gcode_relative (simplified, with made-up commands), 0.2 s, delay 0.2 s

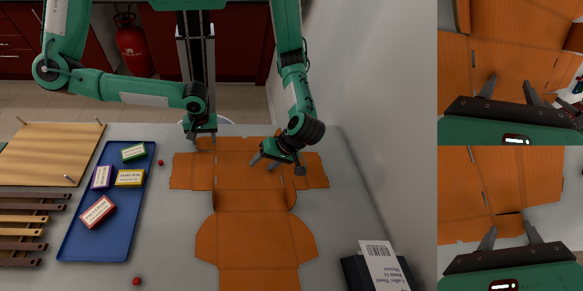R 418 21 28, 0 5 -100, -6 -100 -5, 61. L 535 215 28, -3 -40 -92, -8 -91 40, 59. Base. Camera 868 49 619, -58 4 -81, 6 100 0

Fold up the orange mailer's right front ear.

T1 G91 G1 X-0.1 Y1.0 Z6.1 A0.0 B0.0 C0.0 S59.9
T2 G91 G1 X0.0 Y0.0 Z0.0 A0.0 B0.0 C0.0 S59.7
